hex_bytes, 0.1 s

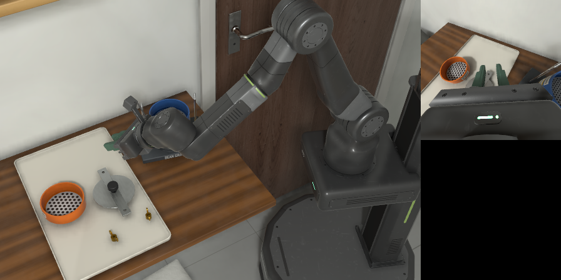R -250 1001 942, -72 59 37, 46 0 89, 24. Base. Camera 1140, 0 73 69, 100 1 0

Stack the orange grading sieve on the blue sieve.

7E96E88698238037E2C86800800800
